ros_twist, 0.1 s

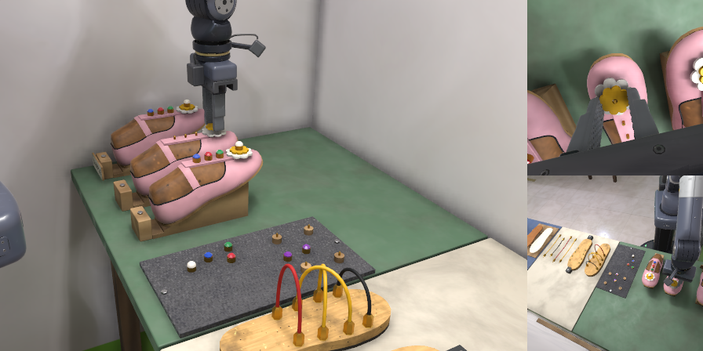R 562 -22 139, 1 0 -100, -27 -96 0, 29. Camera -65 -781 508, 64 63 -44, 71 -70 2

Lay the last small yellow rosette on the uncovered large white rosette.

twist: {linear: {x: -0.001, y: 0.003, z: -0.020}, angular: {x: 0.00, y: 0.00, z: 0.00}}
gripper: {position: 0.023}
